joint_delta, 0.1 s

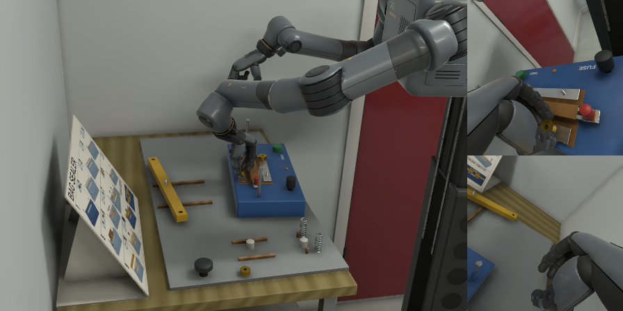R joints -12 43 -4 129 26 -71 26, 480 -330 209, 0 -1 -100, 100 0 0, 27, tips 17 25 123, 25 68 124, 6 69 124, -13 40 66. L joints 63 26 -78 71 110 -67 -87, 495 -24 93, -1 0 -100, 67 74 0, 16, tips 16 -30 123, 25 -62 125, 6 -62 124, -14 -43 56. Torso joints 851. Base. Camera 591 1430 840, -4 -90 -44, -100 3 3

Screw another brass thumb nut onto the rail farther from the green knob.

R500500500500500500500501t500500500i500501500m500500500r500500500 L501494499494496491481485t502486496i499509497m500504498r500500500 B500500500
